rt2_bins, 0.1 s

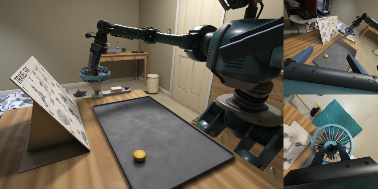R 571 -461 197, 30 -16 -94, -49 -87 0, 42. L 409 287 348, 51 -74 -43, -79 -60 9, 110. Base. Camera 632 473 362, -33 -87 -36, -94 35 2

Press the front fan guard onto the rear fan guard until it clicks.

0 127 128 126 128 128 128 180 128 128 128 128 128 128 0 128 128 128
